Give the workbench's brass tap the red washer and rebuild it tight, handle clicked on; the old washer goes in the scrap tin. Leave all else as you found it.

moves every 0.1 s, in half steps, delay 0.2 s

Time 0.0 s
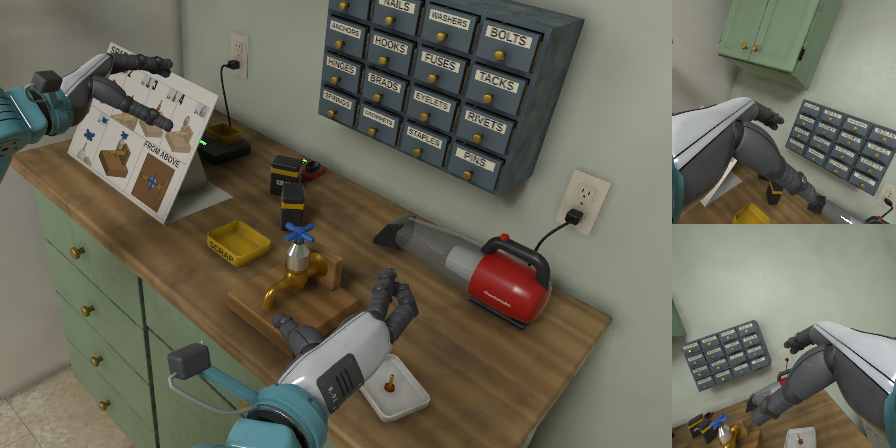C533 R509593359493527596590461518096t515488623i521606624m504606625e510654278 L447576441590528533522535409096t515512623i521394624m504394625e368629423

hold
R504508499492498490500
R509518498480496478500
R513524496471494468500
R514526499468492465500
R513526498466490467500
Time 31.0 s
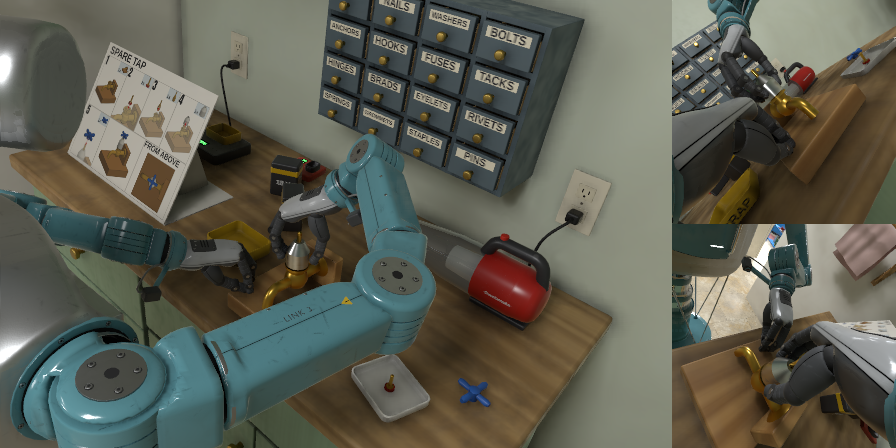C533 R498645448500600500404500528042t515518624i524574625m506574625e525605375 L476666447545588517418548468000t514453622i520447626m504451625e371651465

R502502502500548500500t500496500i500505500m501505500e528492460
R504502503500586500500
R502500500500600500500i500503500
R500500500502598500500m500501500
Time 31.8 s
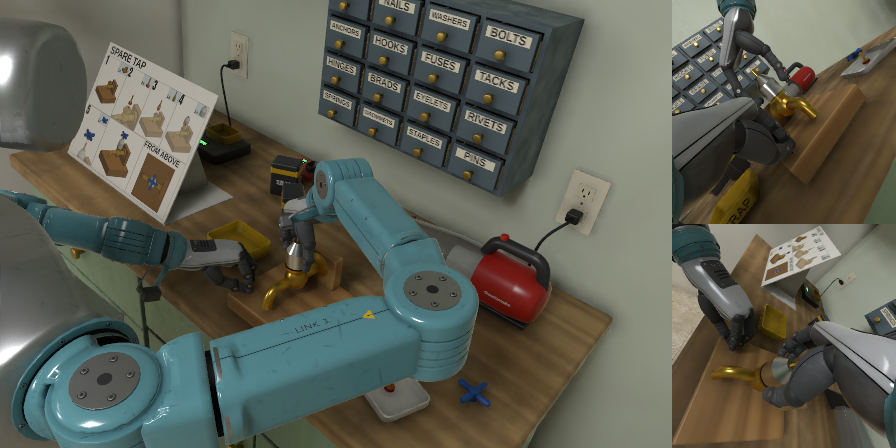C533 R498645448501600500473501596051t515514624i524580625m506580625e533595359 L476666447545588517418548468000t514453622i520447626m504451625e371651465

R502500502500596500500
R501500504500604500500
R501500504502610500500
R502502502500612500500e446486579
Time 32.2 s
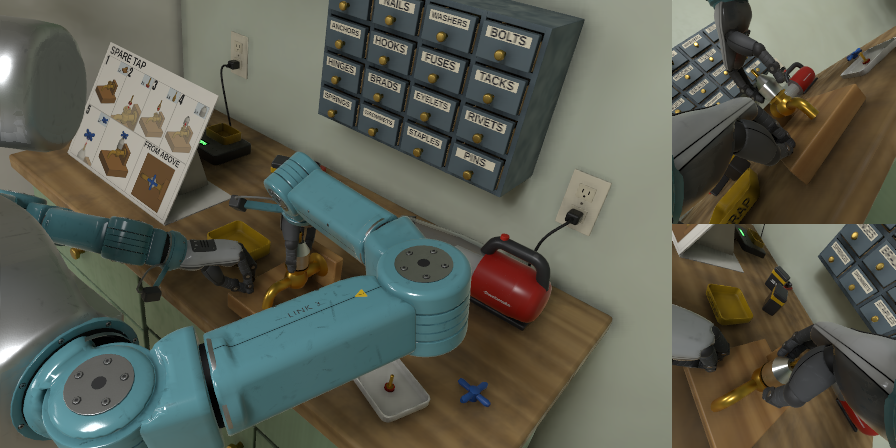C533 R498645448500600500551501586051t515514624i524580625m506580625e530590365 L476666447545588517418548468000t514453622i520447626m504451625e371651465

R502502502500614500500
R502500502498614498500e429498584
R500502500498614500500t500501500i500499500m500499500e425490575
R500504500498614500500t500502500e414472567 Le498504498
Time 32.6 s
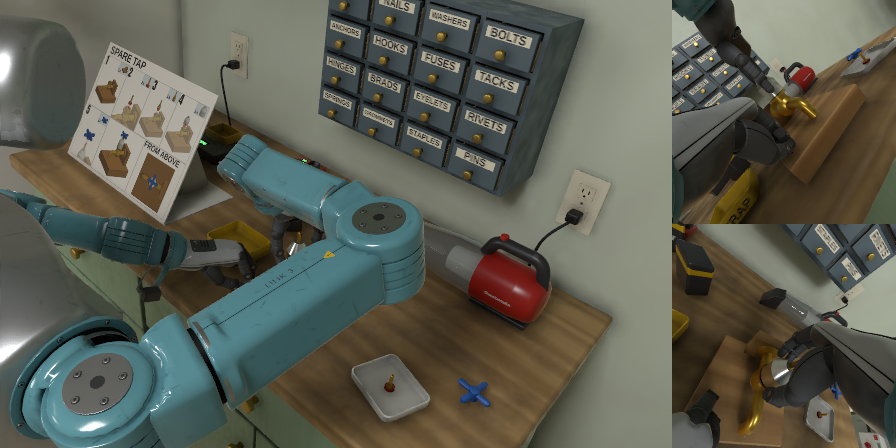C533 R499645448500600501598500521051t515514624i524580625m506580625e518589381 L476666447545588517418548468000t514453622i520447626m504451625e371651465

R500500500498612500500t500507500i499497500m500497500e412470559 Le496504497
R498500502498580500500t500503500i500497500m500497500
R500500502500536500500t500506500i500497500
Rt500499500i501500500
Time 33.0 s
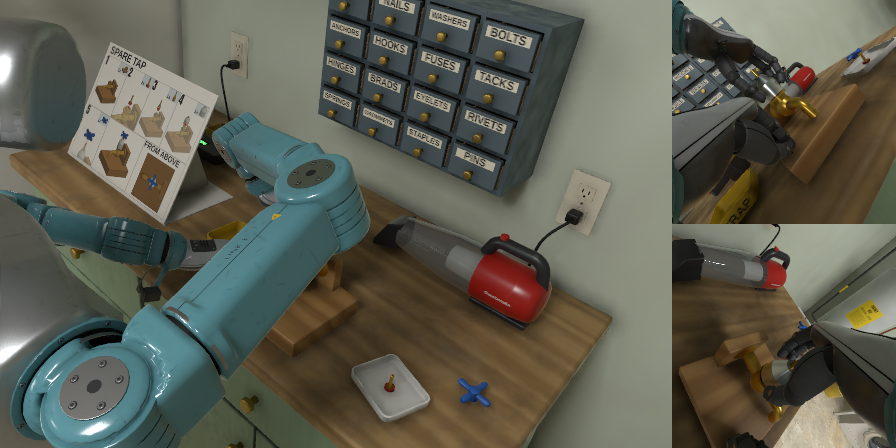C533 R498645448500600500590500456044t515518624i524577625m506577625e502585393 L476666447545588517418548468000t514453622i520447626m504451625e371651465

Rt500499500i500499500m500499500
Rt500503500i500495500m500495500
hold
Ri500495500m500495500
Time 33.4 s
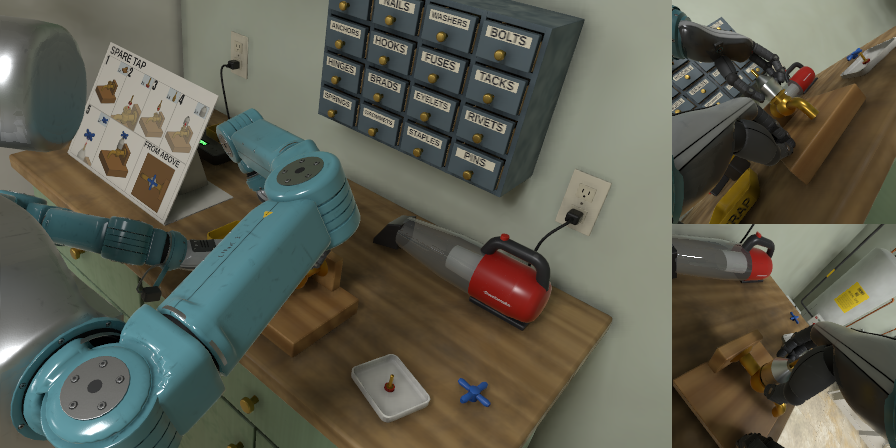C533 R498645448500600500589500455042t515518624i524576625m506575625e502585393 L476666447545588517418548468000t514453622i520447626m504451625e371651465

Rt500499500i500495500m500495500
Ri500495500m500495500
Rt500504500i499499500m500498500
Rt501513498i499497499m500497498
Rt501520496i499494498m500494497
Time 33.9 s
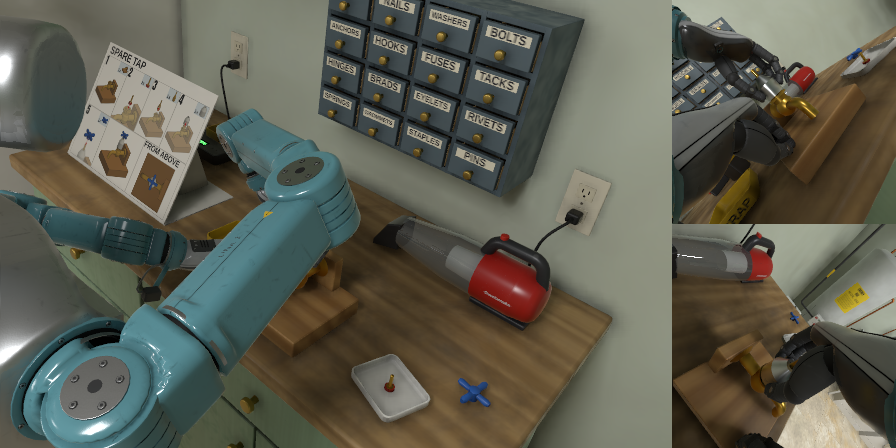C533 R499645448500600500589500455036t515519624i524570626m506570626e502585393 L476666447545588517418548468000t514453622i520447626m504451625e371651465

Ri499492498m500492497
Rt501518496i499490498m500490497
hold
hold
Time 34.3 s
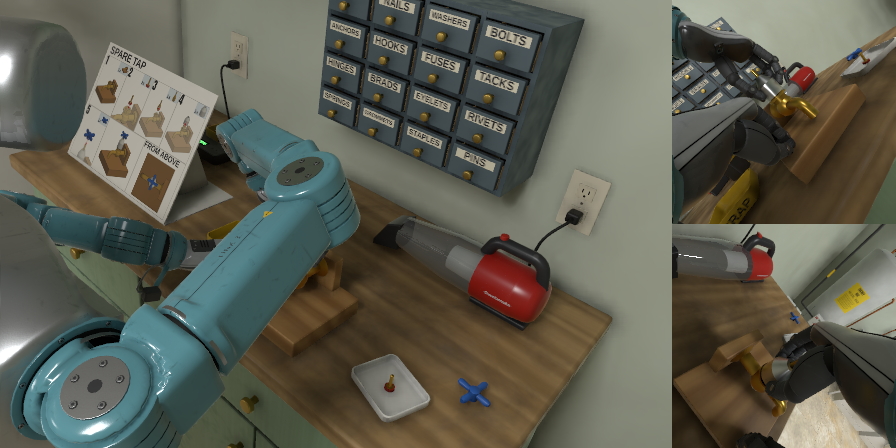C533 R498645448500600500589500455032t516522624i524570625m507570625e502585393 L476666447545588517418548468000t514453622i520447626m504451625e371651465

R502500502500454500500i499491498
R502500502500408500500e549468454
R502500502500388500500
R502502502500386500500
R502502502500386500500e569490425
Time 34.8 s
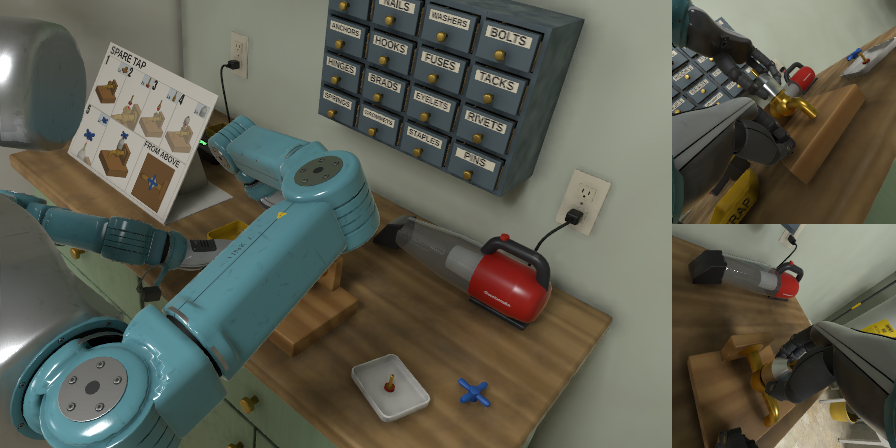C533 R498645448500600500600500507032t515522624i524570625m507570625e510581385 L476666447545588517418548468000t514453622i520447626m504451625e370651465

R502502502500386502500
R502502502498388502500e562508420
R502502502500388500500
R502502502500396500500
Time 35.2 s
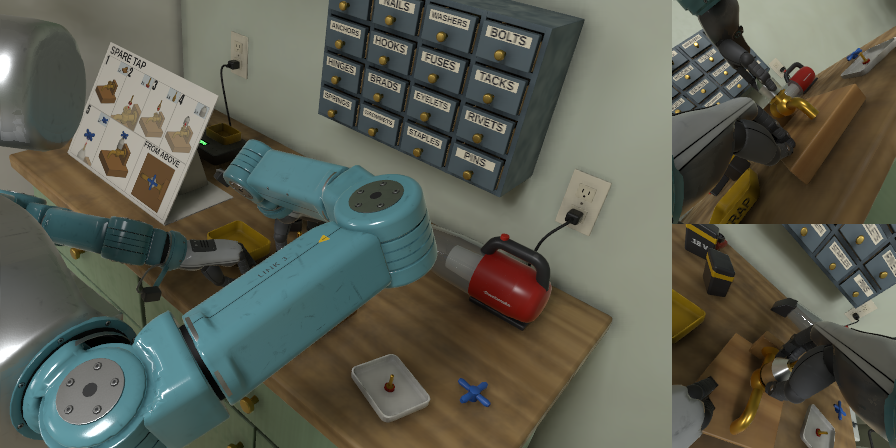C533 R498645448500600499553500585032t515522624i524570625m507570625e524580369 L476666447545588517418548468000t514453622i520447626m504451625e370651465

R502502500500404502500e529520453
R502502502500410502500
R502502502500416502500
R502502502500418502500
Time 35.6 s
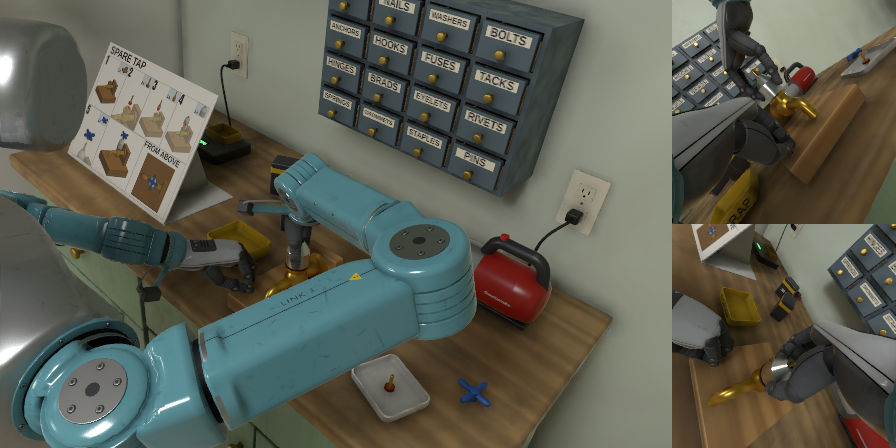C533 R498645448501600500494500600032t515522624i524570625m507570625e531585359 L476666447545588517418548468000t514453622i520447626m504451625e371652465

R502502502500414500500e506580522
R502502502500406500500e495600540
R502502502500400500500
R502502502500392500500
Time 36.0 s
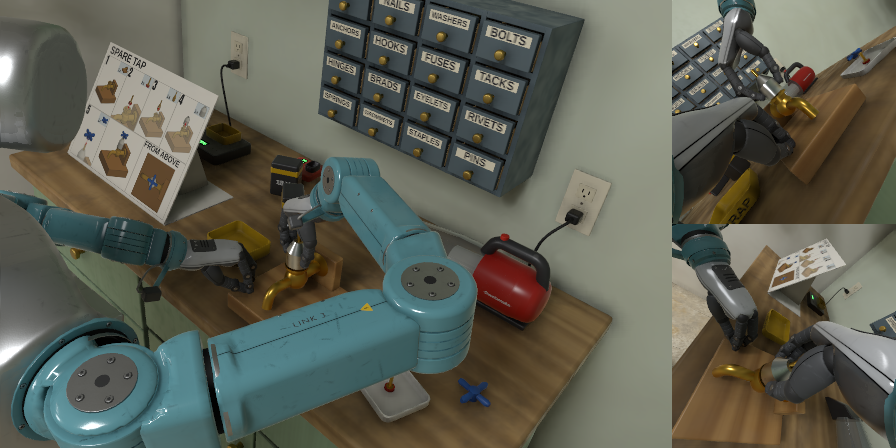C533 R498645448500600500436500577032t516522624i524570625m507570625e532601362 L476666447545588517418548468000t514453622i520447626m504451625e371651465

R500502502500408500500t501510498i499495499m500495499
R500502502500450500500t500501500i500499500m500499500
Rt500499500i500501500m500501500
R502502500498498498500t499499500i500502500m500502500
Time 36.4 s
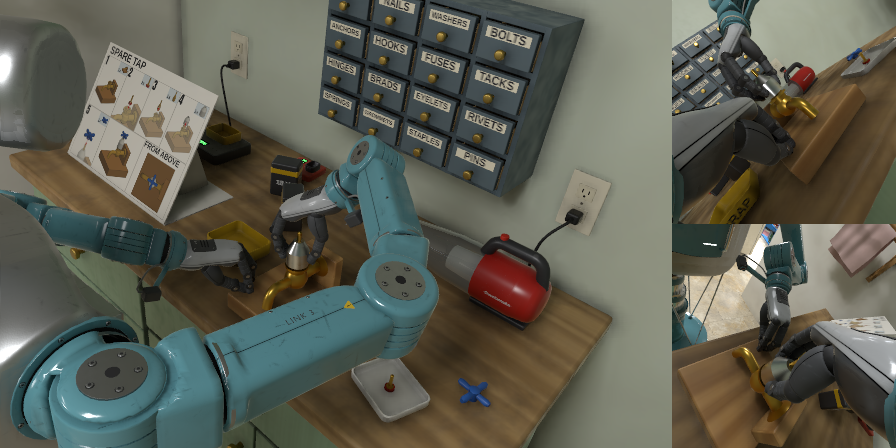C533 R498645448499600501404499527033t516521625i524570625m507570625e525606375 L476666447545588517418548468000t514453622i520447626m504451625e371651465

Rt500499500i500503500m500503500
Rt500498500i500503500m500503500
Rt500496500i500504500m500504500
Rt499497500
hold
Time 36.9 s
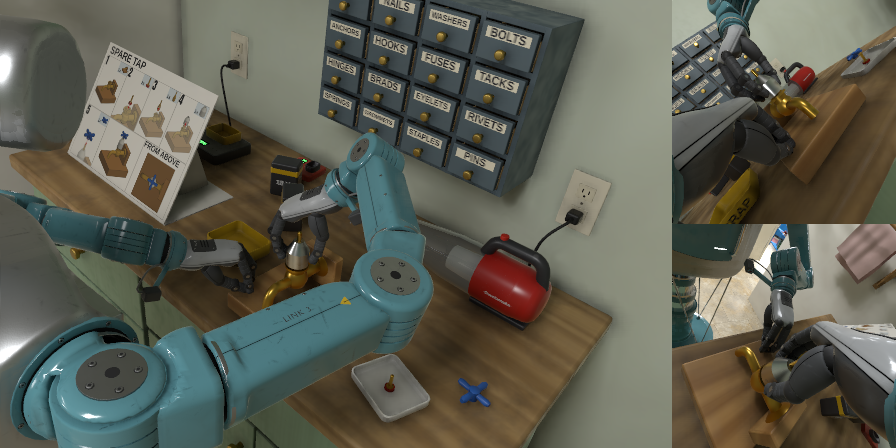C533 R498645448500600500404500526040t516519625i524574625m507574625e525606375 L476666447545588517418548468000t514453622i520447626m504451625e371651465

hold
R502502502500518500500t500497500i500504500m500504500
R502502502500558500500i500505500
R502502500500588500500t500497500m500504500
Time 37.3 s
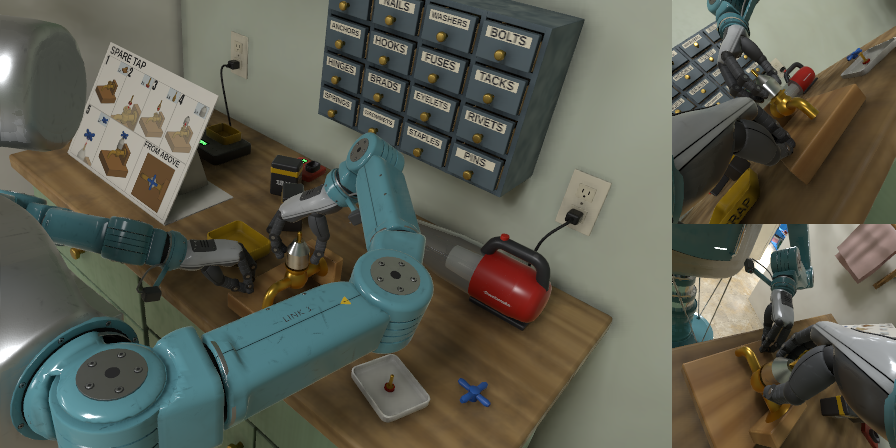C533 R498645448500600500404500528044t515517625i524576625m507576625e525606374 L476666447545588517418548468000t514453622i520447626m504451625e371651465

R502500500500600500500e538476430
R502500502502600500500
R500500502502596500500
R500500500502594502500
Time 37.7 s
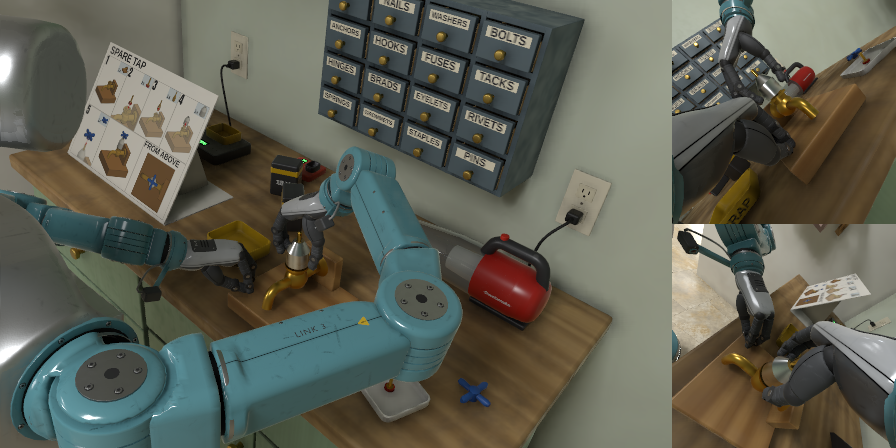C533 R499645448501600499446501584052t515514625i524580625m507580625e533601361 L476666447545588517418548468000t514453622i520447626m504451625e370651465

R500500502502594502500e497482504
R502500502500594500500
R501500504500598500500
R501500504500600500500
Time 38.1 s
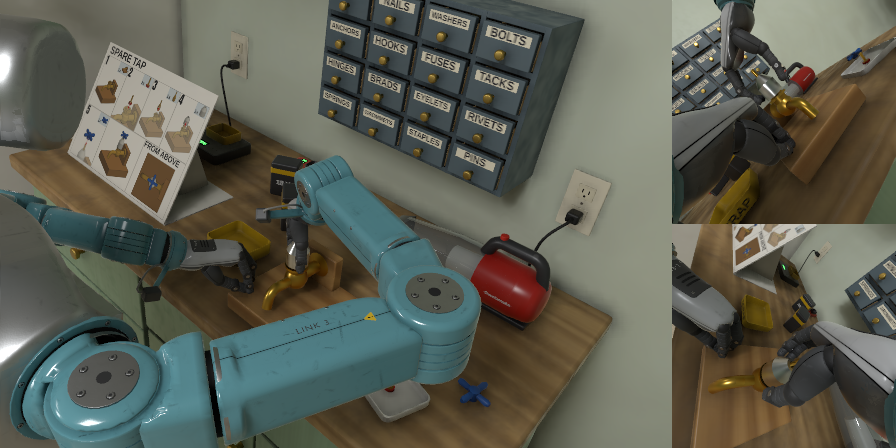C533 R498645447500600499511501599052t515514625i524581625m507580625e533597360 L476666447545588517418548468000t514453622i520447626m504451625e371651465

R502502502500602500500
R502502502500602500500e449480574
R500502502500604498500
R500500502498604498500e435480573
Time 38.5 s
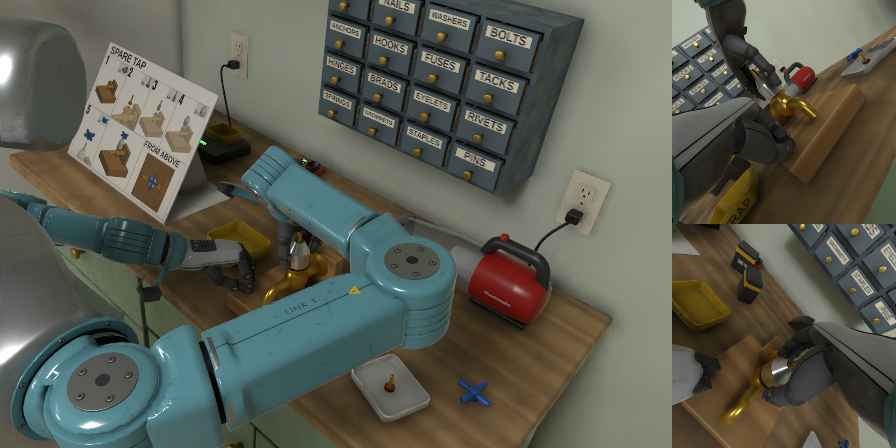C533 R498645448499600500575500566052t515514625i524581625m507580625e525593373 L476666447545588517418548468000t514453622i520447626m504451625e371651465

R500502502498602500500e428468568
R500502500498602500500t500504500i500497500m500497500e419448560
R500502500498602500500i499498500m500498500e416456555
R502498502500596500500t501510499i499496500m500496499
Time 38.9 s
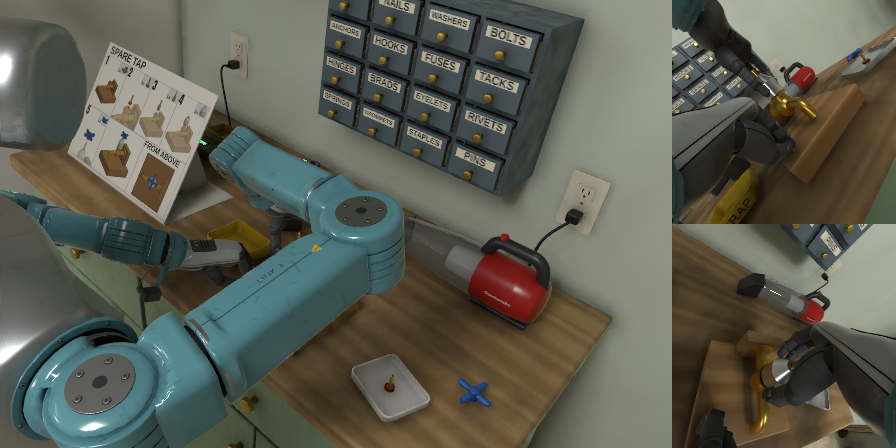C533 R498645448500600500600500507052t515514625i524580625m507580625e511587387 L476666447545588517418548468000t514453622i520447626m504451625e371652465

R502498502500560500500t500501500i500499500m500499500
R500502502500522500500t500507499i500496500m500496499
R502502502t499497500i500499500m500499500
Rt500501500i500497500m500498500
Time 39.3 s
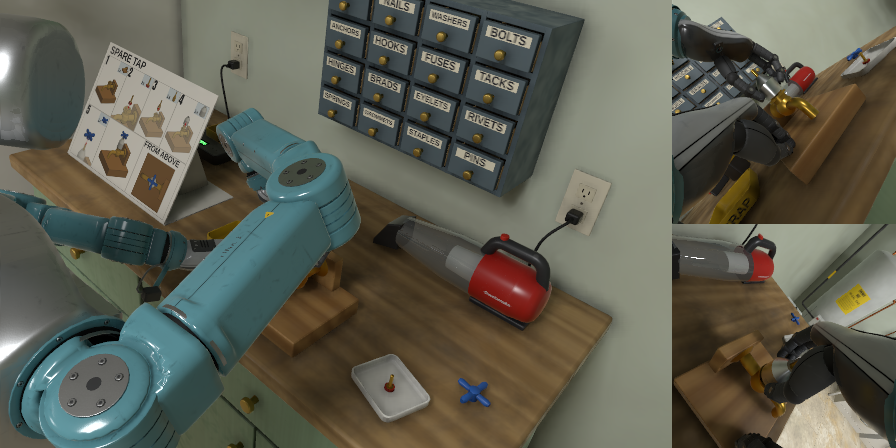C533 R498645448500600500588500453042t516520624i524577625m507577625e501586394 L476666447545588517418548468000t514453622i520447626m504451625e370651465

Rt500498500i500495500m500496501
hold
Ri500495500m500495500
Ri500495500m500494500
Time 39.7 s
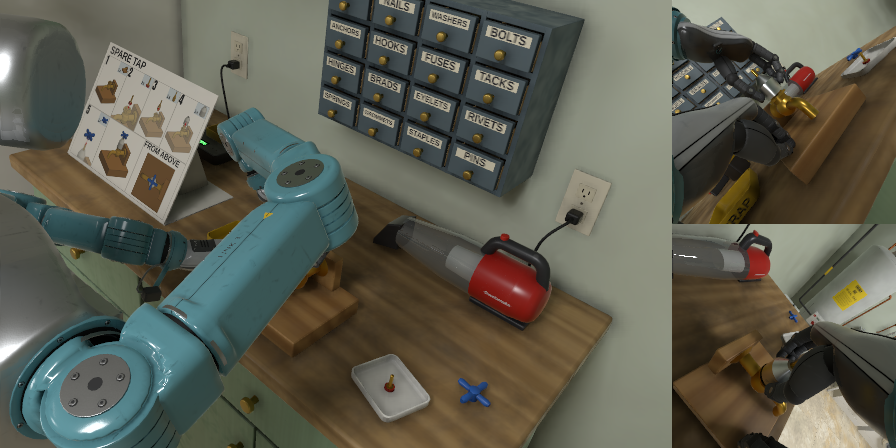C533 R498645448500600500588500453039t515520624i524573625m507574625e502586394 L476666447545588517418548468000t514453622i520447626m504451625e370651465

Ri500497500m500494500
Rt500502500i500499499m500499499
Rt501509499i499496499m500497498
Rt501516497i499493498m499494497
